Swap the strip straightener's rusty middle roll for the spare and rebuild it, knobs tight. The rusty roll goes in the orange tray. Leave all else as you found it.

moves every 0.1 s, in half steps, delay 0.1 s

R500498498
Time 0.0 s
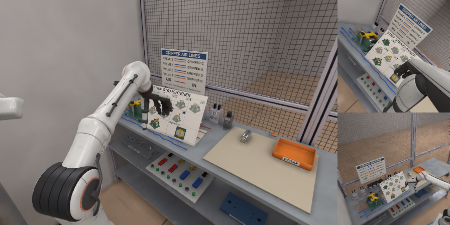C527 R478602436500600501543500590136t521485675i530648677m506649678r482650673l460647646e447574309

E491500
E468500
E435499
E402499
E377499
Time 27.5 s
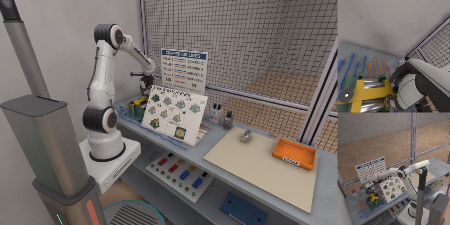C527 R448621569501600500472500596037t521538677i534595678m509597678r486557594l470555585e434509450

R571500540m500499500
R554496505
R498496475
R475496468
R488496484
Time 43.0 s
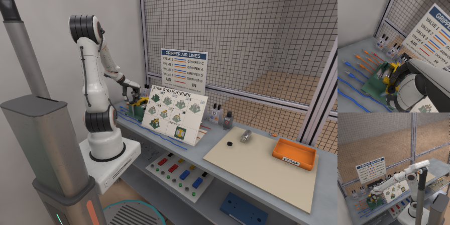C527 R427623543500600500565500576037t522537676i534595678m509594678r486557594l470556584e420502428

Ri500496500m500495500
Rt500504500i500496500m500495500
Rt500504500i500496500m500495500
Ri500496500m500495500
Rt499504500i500495500m500501500
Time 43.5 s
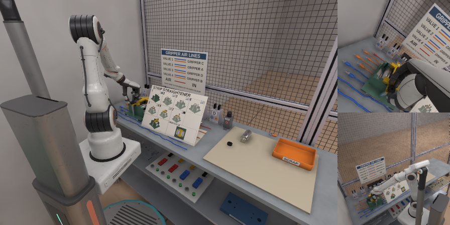C527 R427623543500600500565500576025t522543677i534589678m509588678r486557594l470556584e420502428

Rt499499500i500495500
Rt500501500i499500500m500498499
Rt501516496i498494498m500490497r500500498l500500499
Rt503529490i497488495m499484494r500500496l501500496
Rt502527491m499487495r500500496
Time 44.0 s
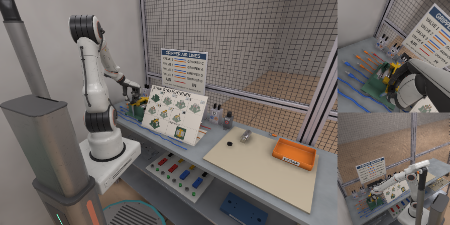C527 R427623543500600500565500576022t522544677i533587678m509587678r486557594l470556584e420502428

Rt502529489i498486495m499485493r500500496l501501496
Rt502528490r500500496l501501496
Rr500500496
Rr500501496l500501497
R503498497500486500500r499501496l500501497
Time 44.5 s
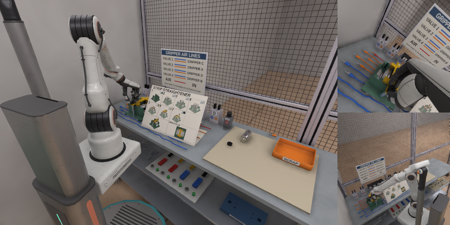C527 R427623543500600500565500576019t522546676i533585678m508587678r486557587l470557578e420502429

R503498497500464500500
R501500496499448502500t502532488i497484495m500483493r499501496l500501497
R501498496500450503500t502538484i497481493m500481491
R503498497502464501500t502540483m499479490l500501498
R503498497502474501500r500502498
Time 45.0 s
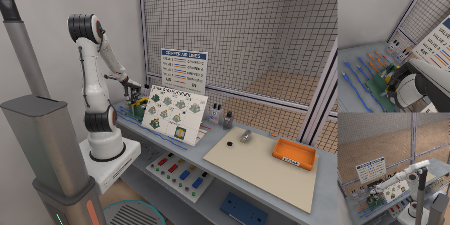C527 R427623543500600499538501592018t523546676i533585678m509587678r486558581l469558574e422501424

R503498497502476501500l500501499
R503500497502476501500r500502499
R503500497500478500500
R504498498500478500500
R504498498502478501500t500537484r500501499
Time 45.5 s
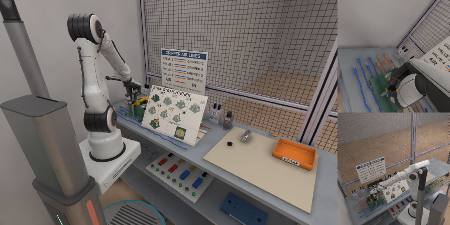C527 R427623542500600499515500599016t524548676i534584677m507587678r486560580l469560572e423501423

R504500498502478501500
R504500498500478500500
R506500500500476500500
R506500500500476500500
R506498500502476501500
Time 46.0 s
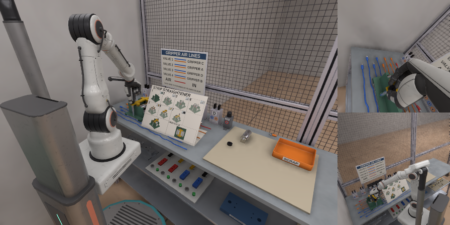C527 R427623542501600500494500600016t525548675i534584677m507587678r486561579l469560572e423501424

R506500500502476501500
R506500500500476500500t498536485m501478490
R504498501499480502500
hold
R503500500502498501500
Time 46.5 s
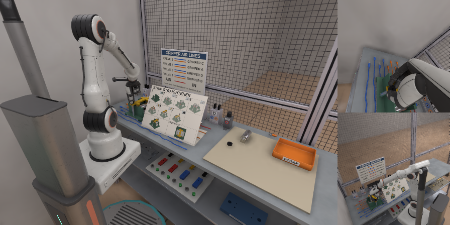C527 R427623542500600499472501596016t524548676i534584677m508587678r486561579l469560572e425502427

hold
Rt497537484
Rt498521493i498491497m500487495
Rt500502500i500499500m500499500
Rt501499500i500501500m500501500
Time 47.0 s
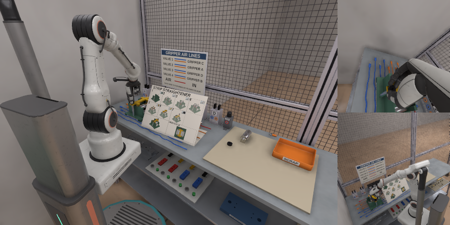C527 R427623542500600500471500596016t524548676i535583677m509587678r486561579l469560572e425502427

Rt500499500i500502500m500501500
R504500498t500499499i499502499m500502499
Rt500498500i500502500m500502500
Rt499492500i499508500m500508500r500498503l500499502
Rt497491501i499510501m500507500r500497509l501497507
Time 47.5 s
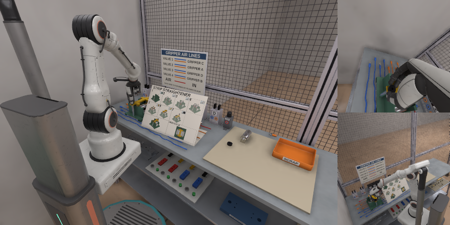C527 R427623542500600500471500596023t524544676i535587677m509590678r486561579l469560572e425502428

Rt498494500m500504499r500499507l501498505
Ri499503500r500499504l501498508
R514498493t499501500m500499500r500500503l501499506
R541496483i500499500
R531496474r500500503
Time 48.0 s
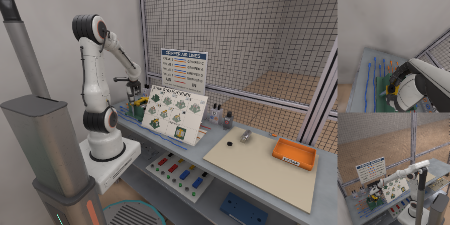C527 R428623542500600500471500596038t522537676i533596678m509596677r486558587l469556581e425502427

R469496468r500500503l500500502
R428500482i499489498
R438502520i499488498r500500503
R486504546i500497499m501493498r500499502
R552498547i500501500r500499502
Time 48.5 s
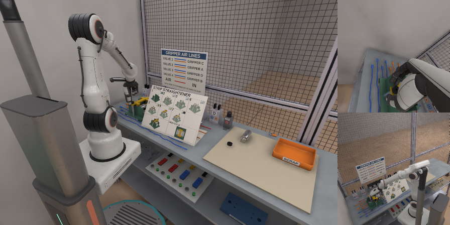C527 R422622540500600500472500596037t521537676i534594678m508597678r486558592l469556585e424502425

R579498516
R562496472
R507496443
R444496446
R417502476
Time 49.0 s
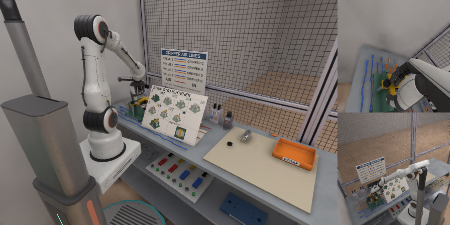C527 R434622541500600501472499596040t521537677i534601679m509595678r486557594l469556585e425502426

R438504520i499489499m501499500
R488506545i500497500m501494499
R552500547i500500501
R579498516i500501500
R562496472i500501500
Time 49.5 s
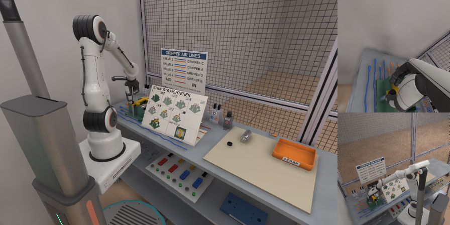C527 R427623545500600499471501596040t525534677i534594678m509596678r486557594l469556585e425502430

R507498443
R445498447
R417500476
R435502520i500488498m500499500
R485506545i500497499m500493498
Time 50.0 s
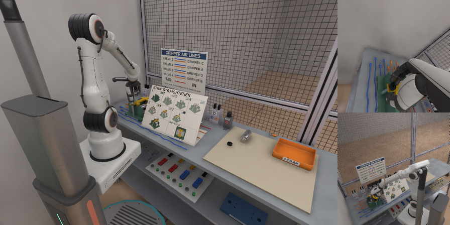C527 R425621539500600501472499596041t521537677i534597678m509602679r486557594l469556585e424501422

R552500547i500499500
R579498516i500501500
R562496472m500501500
R507496443i500501500m500501500
R444496446
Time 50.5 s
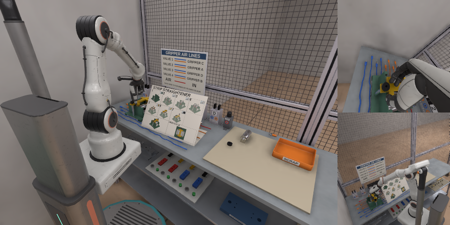C527 R434622544500600500471500596037t521537677i534595678m509595677r486557594l469556585e426502429

R417500476
R438502520i499489498m501498500
R488506545i500497500m501492499
R552500547i500499500m500497500
R579498516i500501500m500499500
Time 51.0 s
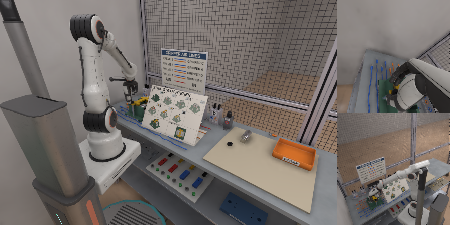C527 R423622543501600500471500596036t521537676i534594678m509596678r486557594l469556585e424502428

R562496472i500501500m500501500
R506498444
R445498447
R417500476
R436502519i499489498
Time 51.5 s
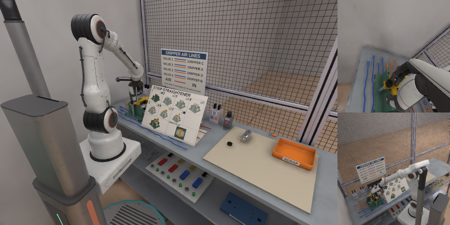C527 R430622539500600501472499596042t521537677i534605679m509597678r486557594l469556585e424501424

R486504546i500497499m501492498
R552500547i500499500m500498499
R578498514i500501500
R560496470m500501500
R507496443
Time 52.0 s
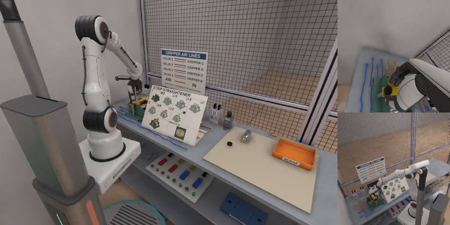C527 R432622546500600499471501596038t522536677i534595678m509595677r486557594l469556585e426503431

R445496447
R417500476
R435502520i499488499m500498500
R486506546i500497500m500492499
R552500547i500500501m500497500
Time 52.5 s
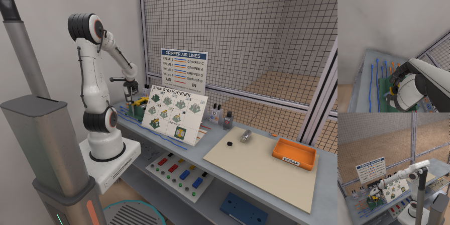C527 R422622540500600500472500596038t521537677i534595678m509598678r486557594l469556585e424502424

R578498514m500499500
R562496472i500501500m500501500
R507498443
R445496447
R417500476
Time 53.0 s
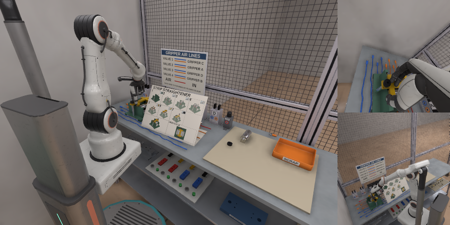C527 R434622541500600501471499596040t521537677i533601679m509595678r486557594l469556585e425502426

R436502519i500489498
R486504546i500497499m501492498
R552498547i500499500m500497499
R578498514i500501500m500499500
R560496470m500501500
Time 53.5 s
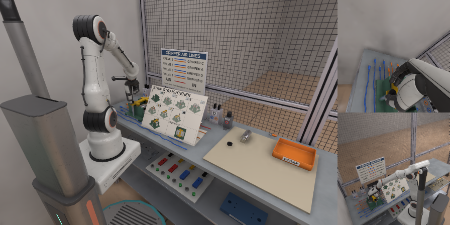C527 R427622545500600499471501596040t525533677i534594678m509595678r486557594l469556585e425502430

R507498443i500501500
R445498447
R417500476
R436502519i499489499
R488504545i500497500m500492499
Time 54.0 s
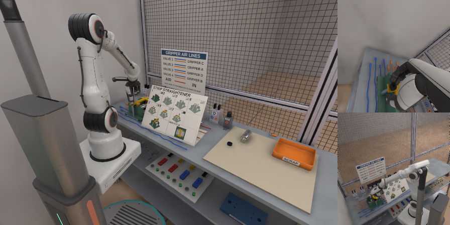C527 R425621539500600501472499596041t521537677i534597678m509602679r486557594l469556585e424501422

R552500547i500499500m500497500
R579498516i500501500m500499500
R562496472m500501500
R507496443
R444496446
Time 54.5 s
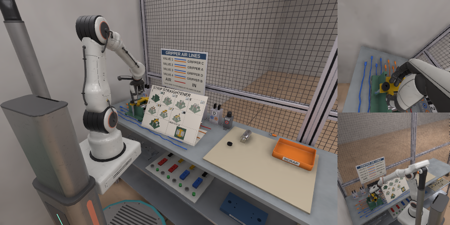C527 R434622544499600500471500596037t521537677i534595678m509595678r486557594l469556585e426502429

R417500476
R438504520i499489498
R489504546i500497499m500492498
R553498549i500499500m500498499
R579498516i500501500
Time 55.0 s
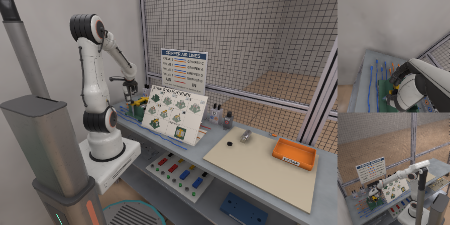C527 R423622543501600500471500596036t521537676i533594678m509596678r486557594l469556585e424502427

R559496469
R506498441i500501500
R445498447
R417502476
R439504521i499490498m500499500
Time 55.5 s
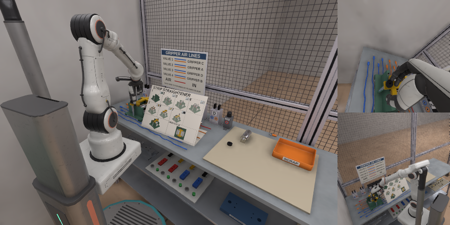C527 R429621539499600501472499596042t521537677i534604679m509597678r486557594l469556585e424501423

R467504541i500497500m501493499
R489498528i500500501
Rm500500501
Ri500501500
R500498497m500501500
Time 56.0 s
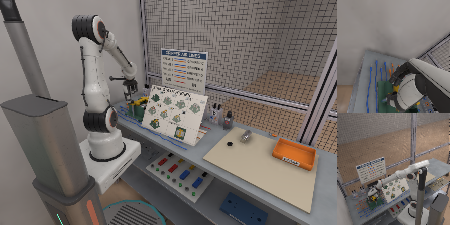C527 R421622544500600500471500596037t521538676i534595679m509595678r486557594l469556585e424502428

R520500504
R564500518
R581498507
R562498472
R507498443
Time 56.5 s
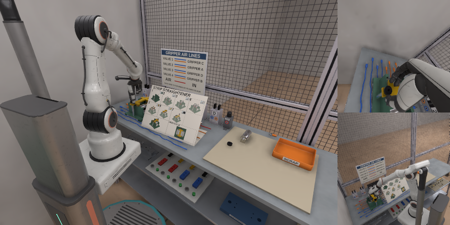C527 R432621546500600500471500596039t522536677i534596678m509596678r486557594l469556585e426503431

R445496447
R420502476i500493499
R441504523i499490498m500497499
R491504547i500498499m500492498
R553500549m500498500
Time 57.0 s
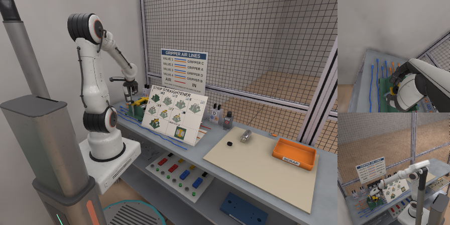C527 R422621540500600501472500596037t521537676i534595678m509597678r486557594l469556585e424501424

R565498519
R520496486
R481498467i500501501
R480498477
R495498493
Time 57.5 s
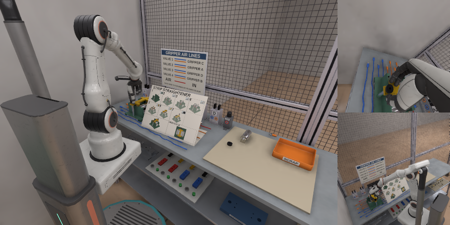C527 R428622543500600500471500596037t521537677i534595678m509595678r486557594l469556585e425502428

hold
hold
hold
Rt500502500i500497500m500497500
Rt500505500i500494500m500495500
Ri500494500m500494500
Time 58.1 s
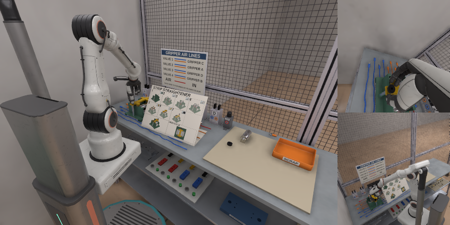C527 R428622542500600500471500596036t521538677i534595678m509595678r486557594l469556585e425502427

Rt500504500i500494500m500494500
Rt500504500i500494500m500494500
Rt500504500i500494500m500494500
Rt500504500i500493499m500500499
Rt500506498i499496498m499496498r500500499l501500499
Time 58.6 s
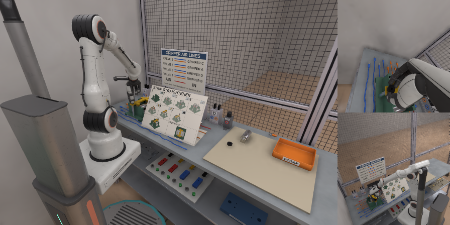C527 R428621543500600500471500596022t522543677i534587679m509587679r486557594l469556585e425502427

Rt501513496i498494497m499493496r500500496l501500496
Rt502514496i498494498m499491497
Rt502512496m500493497r500500496l501501496
Rt501512497i499492498r500500496l501501496
Rm500494498r500500496
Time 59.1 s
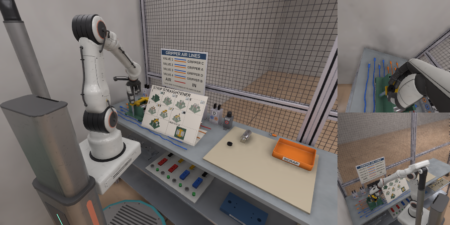C527 R428622542500600500471500596019t521545676i534586678m508586677r486557590l470556581e425502427

Rr499501496l500501497
Rr499501496l500501497
hold
R501496496t502512497r500501496l500501497
R501492496
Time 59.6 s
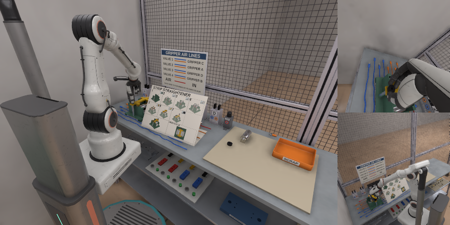C527 R428622542500600500471500596019t521545676i534586678m508586678r486557584l470558576e425502427

R501492498t502513496i498492497r500502497l500501497
R501494498t502512497
R501496498r499502499
Rr499502499
hold
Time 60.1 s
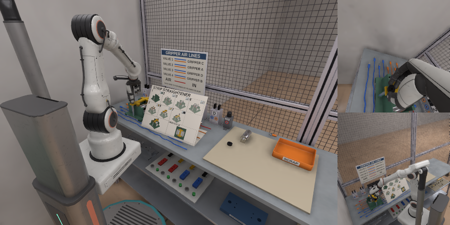C527 R428620542500600500471500596019t521545676i534585678m508586678r486559580l469559573e425502426

hold
R506472490
R514450478
R535456451t502515496i498492498m500494498
R554476425t502517495i498491497m500493497
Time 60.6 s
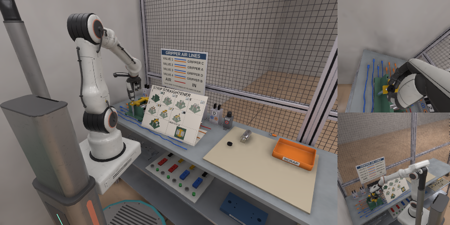C527 R430614539500600501471499596019t521545676i534585678m508585678r485560580l469559572e424501421

R566484414499502502500t503519494i498490497m500492497
R568488416497504500500
R568492419
R572496420496504499500t502518495
R575500422496506499500
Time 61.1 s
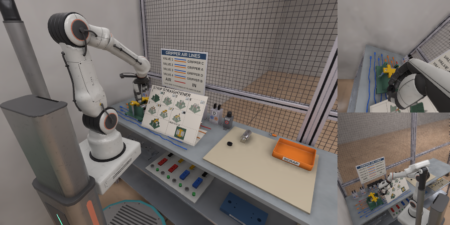C527 R448610517500600502473498596018t521546676i534586678m509586678r485560580l469559572e418501405

R577504424496506499500
R580506426496506499500
R580508429496506499500
R583512432496508499500
R585514433496508499500
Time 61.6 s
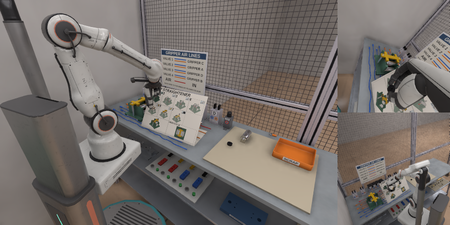C527 R469611497500600502480498598018t521546676i534586678m509586678r485560580l469559572e411502404

R585516433496508499500
R583518435496508499500
R583520435496508499500
R585520436496508499500
R583520435496508499500
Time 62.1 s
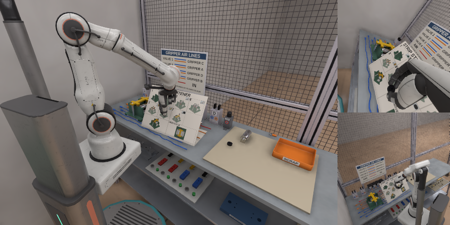C527 R492616479499600502488498599018t521546676i534586678m509586678r485560580l469559572e417501412

R585520433497508497500
R583522435497508497500
R580524435496508499500
R582524433497508497500
R582524436498508499500
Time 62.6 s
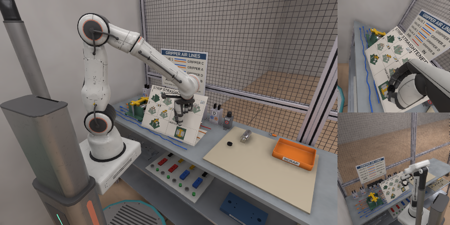C527 R515622461499600501495499600018t521546676i534586678m509586678r485560580l469559572e434502416

R582524436498508499500
R582524436497506497500i497489496
R583524437497506497500
R584524440497508497500
R586524440498508499500
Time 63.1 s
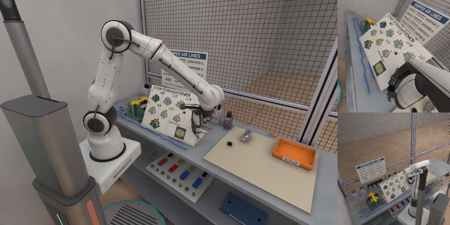C527 R537628443499600501502499600019t521546676i534585678m509586678r485560580l469559572e455507414

R587522443500506497500
R587522446498506496500
R587522448497508497500
R589522450498508499500
R589522450498506496500
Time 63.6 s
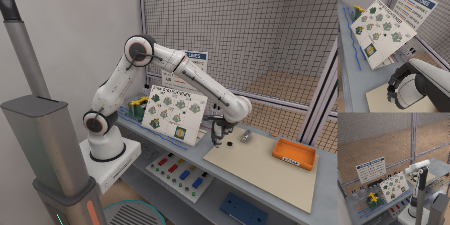C527 R562635428498600501509500600019t521546676i533585678m509586678r485560580l469559572e474518407

R590524451498506496500
R583526456498506496500
R562540469500506497500
R534552482
R514550493
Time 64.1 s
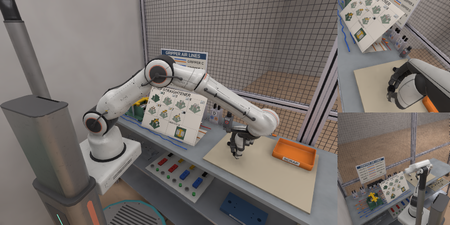C527 R582644417498600501514499599019t521546676i533585678m509586678r485560580l469559572e491535401

R503536500
R499520502
Rt503515495i498490497m500493497r500501499
Rt503512497i499492498m500495498
hold
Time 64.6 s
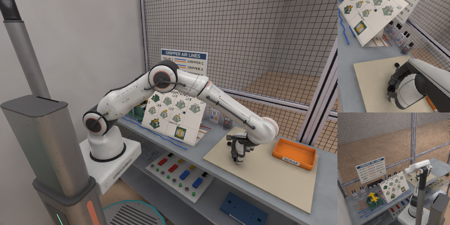C527 R584650416500600500514500599019t521545676i533585678m509585678r486561579l469559572e494540400

Rt502510498i499494498m500496499
Rt500503499i499498499m500499499
Rt499500500i499501500m500501500
Rt500499500i499501500m500501500
Rt500498500i500502500m500502500
Rt500498500i500502500m500503500
Rt500494500i500507500m500508500r500499502l500499502
R497500500t500487500i500514500m500514500
